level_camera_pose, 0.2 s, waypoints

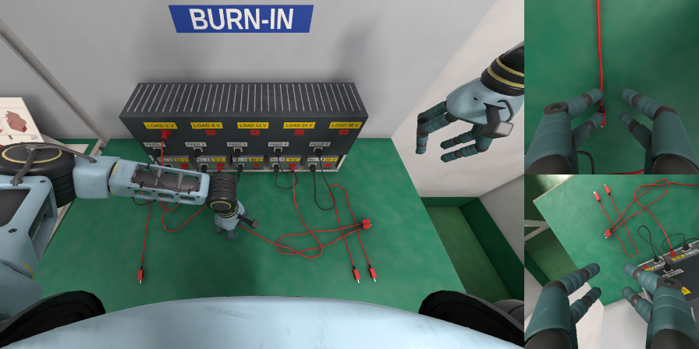R 347 302 267, 0 100 0, -91 0 42, 29, tips 19 -23 131, 19 22 131, -19 22 131, -19 -23 131. L -92 619 212, 0 100 -1, -47 -1 -88, 23, tips 19 20 131, 19 -20 131, -19 -19 131, -19 19 131. Base. Head 0 57. Camera 650, 0 84 55, 100 0 0
R587575317500600500409500542029t500500500i500500500m500500500r500500500 L477655303500600499453499412023t500500500i500500500m500500500r500500500 B500500500 E500500

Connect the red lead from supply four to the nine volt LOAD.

R587576317500600500409500542030 L477655308500600500454500411023r500500501
